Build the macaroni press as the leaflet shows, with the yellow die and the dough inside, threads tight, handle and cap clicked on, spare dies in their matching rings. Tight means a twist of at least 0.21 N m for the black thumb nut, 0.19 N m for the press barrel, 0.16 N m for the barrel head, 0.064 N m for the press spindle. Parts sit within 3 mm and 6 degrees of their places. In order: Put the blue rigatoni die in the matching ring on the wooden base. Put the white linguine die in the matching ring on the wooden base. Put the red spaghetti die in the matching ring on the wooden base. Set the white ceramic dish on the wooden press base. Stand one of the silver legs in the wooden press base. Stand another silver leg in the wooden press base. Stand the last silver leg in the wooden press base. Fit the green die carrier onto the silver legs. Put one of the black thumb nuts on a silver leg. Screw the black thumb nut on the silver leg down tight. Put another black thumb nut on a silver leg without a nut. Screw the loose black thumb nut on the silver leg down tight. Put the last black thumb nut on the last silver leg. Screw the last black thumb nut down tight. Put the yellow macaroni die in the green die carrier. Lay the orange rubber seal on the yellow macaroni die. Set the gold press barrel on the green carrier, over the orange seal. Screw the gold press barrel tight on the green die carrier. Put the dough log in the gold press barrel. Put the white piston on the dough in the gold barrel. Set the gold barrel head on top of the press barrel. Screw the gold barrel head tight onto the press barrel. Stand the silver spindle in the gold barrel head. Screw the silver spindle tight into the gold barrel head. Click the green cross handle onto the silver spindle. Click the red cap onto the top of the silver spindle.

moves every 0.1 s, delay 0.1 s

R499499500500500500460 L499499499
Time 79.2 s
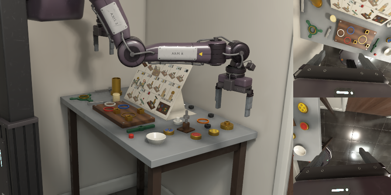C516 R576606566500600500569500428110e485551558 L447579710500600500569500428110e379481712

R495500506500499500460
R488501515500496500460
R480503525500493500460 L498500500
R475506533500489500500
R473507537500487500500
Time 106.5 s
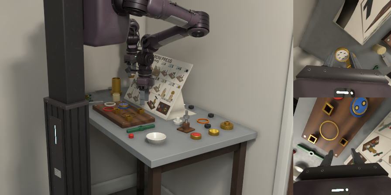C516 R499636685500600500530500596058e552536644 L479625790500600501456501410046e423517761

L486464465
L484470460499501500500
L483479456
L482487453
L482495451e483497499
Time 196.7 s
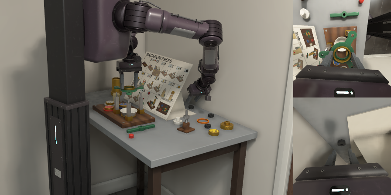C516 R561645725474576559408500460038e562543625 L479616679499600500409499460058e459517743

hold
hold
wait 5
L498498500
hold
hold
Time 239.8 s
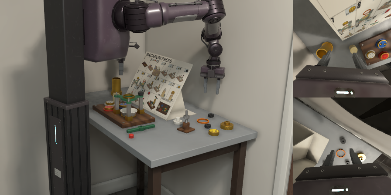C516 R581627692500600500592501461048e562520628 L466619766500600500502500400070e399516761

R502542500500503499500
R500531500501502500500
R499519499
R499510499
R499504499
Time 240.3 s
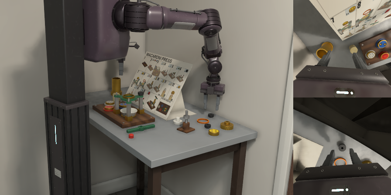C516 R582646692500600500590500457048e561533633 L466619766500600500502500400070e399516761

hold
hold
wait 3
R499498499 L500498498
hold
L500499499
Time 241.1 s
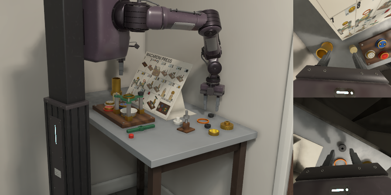C516 R582646692500600501590500457048e561534633 L466618766500600500502500400070e399516761

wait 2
R500507500500501500500
R501515500
R500517499
R500514499
R500510499500500499500
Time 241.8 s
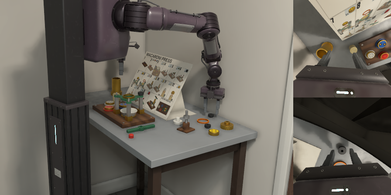C516 R582651692500600500590500456048e560537635 L466618766500600500502500400070e400516761

R499506499
R499502499
hold
R499499499500500500460
R499499499500500500460
R499499499500500500460
hold
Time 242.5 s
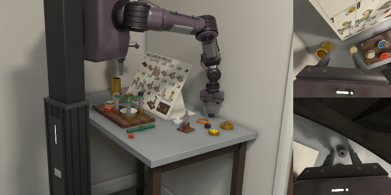C516 R582655692500600500590500456048e559539636 L466618766500600500502500400070e400516761

R500499499
R500499499500500500463
hold
hold
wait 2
R497487496500499500500
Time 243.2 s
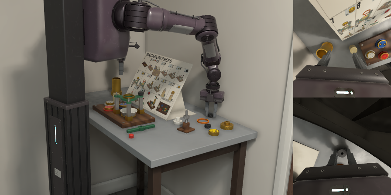C516 R582655692500600500590500456029e559540637 L466618766500600500502500400070e400516761

R494475491500498500500
R488469481500496500500
R479470470500494500500e511475466
R474472465500492500500e509476463
R471475465500491501500e506480463
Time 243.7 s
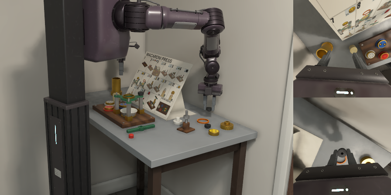C516 R577643685501600500592499462029e563530625 L466618766500600500502500400070e400516761

R468478465500490501500e502486465
R467480467500489501500e500496464
R465481469499488500500e499500466
R464480471499488500500e498495471
R462482474500488500500
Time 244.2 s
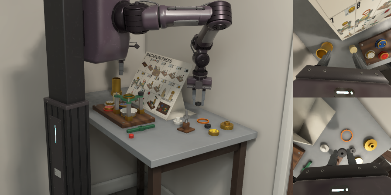C516 R560631667501600501598499481029e565524602 L466618766500600500502500400070e399516761

R461482477500487500500
R459482481499487501500
R457482486499487501500
R455483492500487500500e501492511
R454483498500486500500
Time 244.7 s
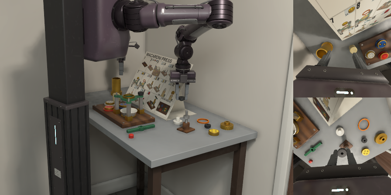C516 R538621655500600500600500505029e563521593 L466618766500600500502500400070e400515761

R455483505499486500500
R456484512500487500500e502484549
R457486519500487501500e497483558
R460487525500487501500e492487560
R463489529500487501500
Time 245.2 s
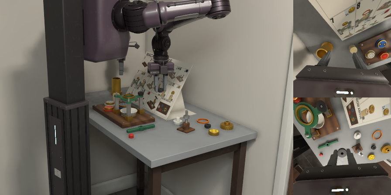C516 R514612660501600501595499530029e564514615 L466618766500600500502500400070e400516761

R466490533500488500500
R469491536500489500500
R471492539500489500500e479496545
R474494541501489501500e476494539
R476495543501490501500e473491536
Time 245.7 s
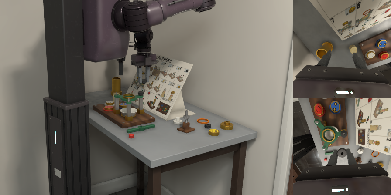C516 R496607679501600500586500551029e554510645 L466618766500600500502500400070e400516761

R479497545501491500500e471492534
R482499544501492500500
R487502536501494500500
R491504527501496500500
R496503513
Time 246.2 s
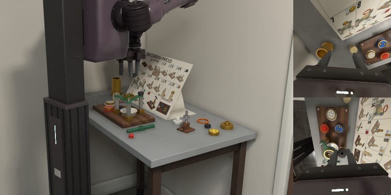C516 R484606702500600500577500564029e539508662 L466619766500600500502500400070e400516761

R499501503
hold
hold
R500499498
hold
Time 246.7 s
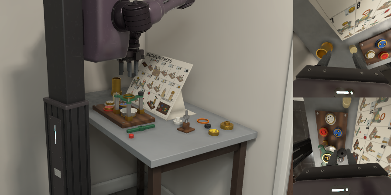C516 R483608706500600501576499565029e537509665 L466618766500600500502500400070e400516761

B496499501
B483497505
B468495511
B456493515
B452492516
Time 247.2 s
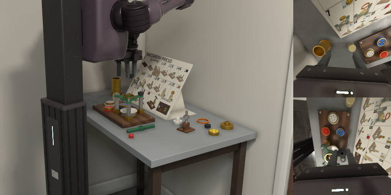C516 R479608702500600500575500566029e533509660 L461619762499600499503499400070e393516754

B455493514
B467495510
B483497505
hold
hold
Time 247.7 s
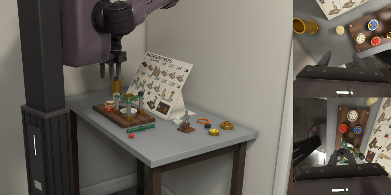C516 R463607685501600501572498570029e520509648 L442618744500600500508500400070e378516735

hold
R497498496500500500500
hold
hold
hold
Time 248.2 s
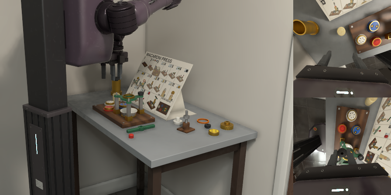C516 R464607686500600500572500570029e520509648 L443618745500600500508500400070e377516736

hold
hold
R500499499500491500500
R499499499500481500500
R499500499500472500500
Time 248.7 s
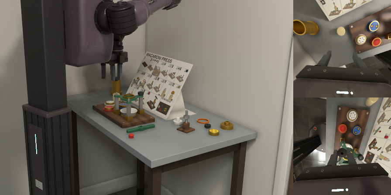C516 R464608687500600500568500573029e520508648 L443619745500600500508500400070e378516736

R501502499501466500500
R501502499501464500500e495490500
R501502499500464500500
R500502498500464499500
R499501499500464500500
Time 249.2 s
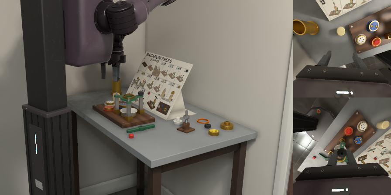C516 R464609687500600500513500599029e518504648 L443618745500600500508500400070e378516736

R500501499500463500500e492490501
R500501499501463500500
R500501498501464500500
R500501498500464500500
R501501499500464500500e490490501
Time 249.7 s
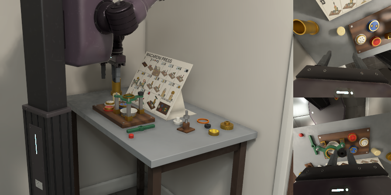C516 R464610687500600501446499584029e514499648 L443618745500600500508500400070e377516736

R500501499500464500500
R500501498500463500500
R500501499500463500500
R500501499500464500500
R500502498501464500500e488491501
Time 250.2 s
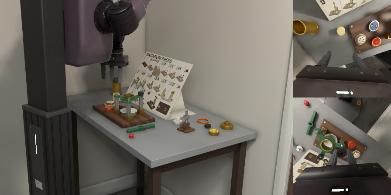C516 R464611687500600500404500529029e509494649 L443618745500600500508500400070e378516736

R500502498501464500500
R500501499500464500500e494497501
R500502499500463500500e499501501
R501503498500465500500e502505502
R501503498500470500500e503507502
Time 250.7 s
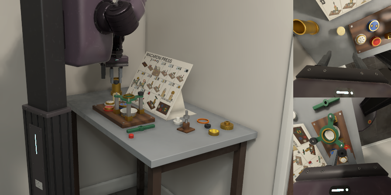C516 R464612687500600500408500462029e505490649 L443618745500600500508500400070e378516736

R500502499500477500500
R499504499500488500500e501506503
R500506499e504510504
Re503508503
R501501499501500500500
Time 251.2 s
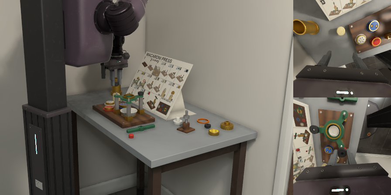C516 R464615687500600500426500433029e506494650 L443618745500600500508500400070e377516736

hold
hold
hold
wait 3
R500499498
hold
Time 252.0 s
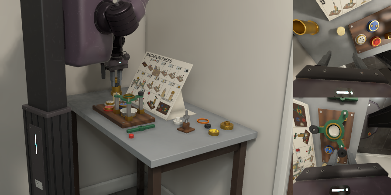C516 R464615687500600501426500433029e507494650 L443618745500600500508500400070e377516736

hold
R501506499
R501512500e503514506
R501514500e505519507
R501513499e504518506
R501510499e502513504
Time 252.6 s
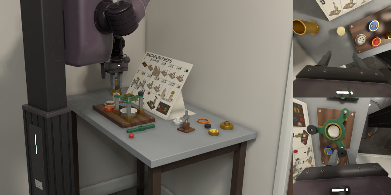C516 R464619687500600501426500433029e508499652 L443618745500600500508500400070e378516736

R500507499
R499505498
R499505498e504510502
R500505499e505513502
R501505499e504512502
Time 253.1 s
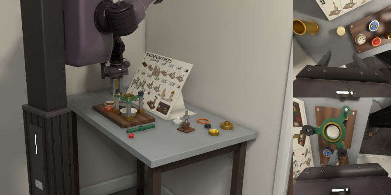C516 R464624687500600501426500432029e509504653 L443618745500600500508500400070e377516736

R500503499e503507501
hold
hold
R500501498500520500500
R500501498500541500500
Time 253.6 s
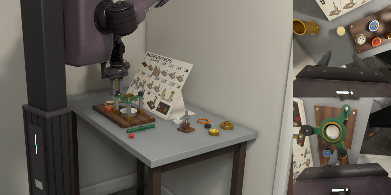C516 R465625687500600501426500433029e510506653 L443618745500600500508500400070e378516736

R500501498500550501500
R500501498500551501500
R499501498500550500500
R499501498500550500500e506516499
R499501499500550501500
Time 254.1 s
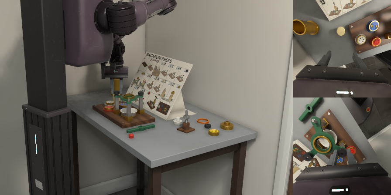C516 R465625687500600501401500512029e516515652 L443618745500600500508500400070e378516736

R500501499500550501500
R500501499500550500500
R499501499500550500500
R500500499500551501500e505515497 Le502499500
R500500499501551501500
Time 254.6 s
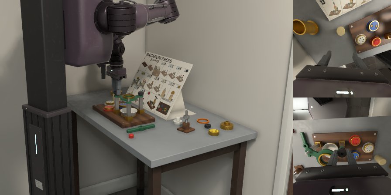C516 R464625687501600500451500587029e520524651 L443618745500600500508500400070e377516736

R500500499501550500500e503511498
R500500499500550500500e500502500
R500500499500550500500
R500500499501549500500e500500501
R500500499501549500500e500499500
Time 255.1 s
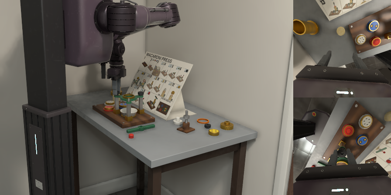C516 R464625687500600500542500591029e521529650 L443618745500600500508500400070e378515736

R500500499501550500500e499497501
R500500499501550500500e500501500
R500500499500546500510
R501500499500529500500
hold
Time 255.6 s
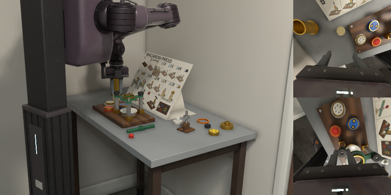C516 R464625687500600500598500522029e521529650 L443618745500600500508500400070e378515736

hold
R500500499
hold
R499499499500497500500
R500499498500479500500
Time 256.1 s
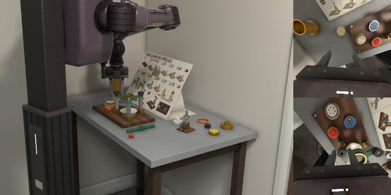C516 R465625687500600500599500513039e522530650 L443618745500600500508500400070e378515736

R500499498501460500500e497486502
R500499498500451500500
R500499499500449500500
R500499499500450500500e495484503
R500499498500450500500
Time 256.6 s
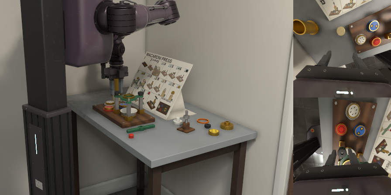C516 R465625687500600500568500573039e520524651 L443618745500600500508500400070e378515736

R500499498500450500500
R500500499500450500500e492483503
R500500499500449500500
R500499499500449500500
R499499498500450500500
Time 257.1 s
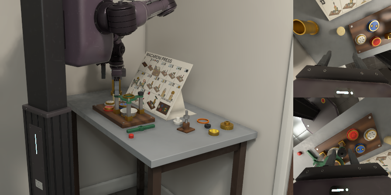C516 R465625687500600500479500598039e516515653 L443618745500600500508500400070e378515736

R500499498500450500500e488483503
R500499499500450500500
R500499499500450500500
R500499498500450500500e496494500
R501499498500450500500e502500499
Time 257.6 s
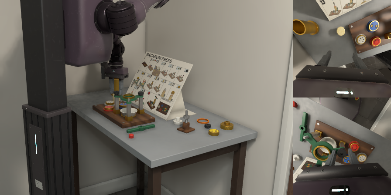C516 R464625687501600500408501539039e509506654 L443618745500600500508500400070e378515736

R501499499500450501500e500499500
R501499499500450500500e500500500
R500499499500449500500e498501501
R499499499500449500500e501501500
R500499499500450500500e501501500
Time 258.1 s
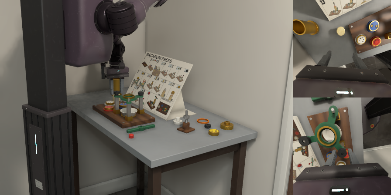C516 R465625687500600500415500447039e509506654 L443619745500600500508500400070e378515736

R500500498500450500500e500499500
R500500499500450500500e501500500
R500499499500450500500e500499500
R500499499500450500500e500500500
R500499499500449500500e500501500
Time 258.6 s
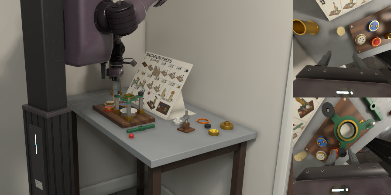C516 R465625687500600500494500400039e509505654 L443618745500600500508500400070e378515736

R500500498500450500500e498500501
R500499498500453500500
R500499499500471500500
R500500499500490500500
hold
